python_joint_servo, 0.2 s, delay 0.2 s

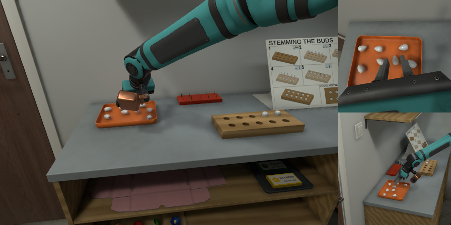R joints -19 13 101 -22 35 -145, 851 223 846, 58 -2 -82, -4 -100 0, 31. Camera 107 411 1155, 82 -37 -43, -42 -91 -3
arm.servo_j([-0.332, 0.223, 1.758, -0.375, 0.609, -2.525])
arm.gripper.move(0.031)

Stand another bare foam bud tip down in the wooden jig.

arm.servo_j([-0.335, 0.239, 1.783, -0.408, 0.577, -2.480])
